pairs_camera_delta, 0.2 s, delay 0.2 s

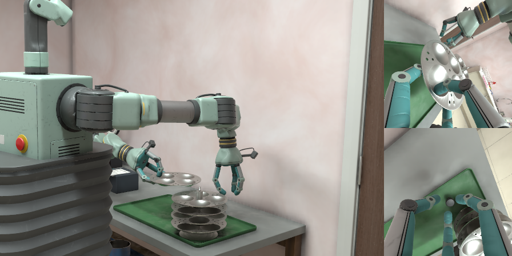R 135 213 1772, 8 99 7, -38 10 -92, 36, tips 0 -26 146, 22 13 146, -23 13 147. L -95 154 1811, 86 37 -36, 27 -91 -30, 52, tips 0 -19 122, 34 -25 147, -33 -23 146. Base. Camera 594, 2 -99 -15

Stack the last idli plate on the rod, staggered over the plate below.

R: position x=+25 y=-5 z=-16 rotation rx=-2.9 ry=+6.1 rz=+4.2 grip=+1 thumb thumb_x=+0 thumb_y=+0 thumb_z=+0 index index_x=+1 index_y=-1 index_z=+0 middle middle_x=+0 middle_y=+0 middle_z=+0 | L: position x=+22 y=+5 z=-42 rotation rx=-0.4 ry=-1.4 rz=-0.5 grip=-15 thumb thumb_x=+0 thumb_y=-5 thumb_z=-7 index index_x=-2 index_y=+8 index_z=-1 middle middle_x=+2 middle_y=+6 middle_z=+0 | base forward=+0 left=+0 turn_left=+0.0
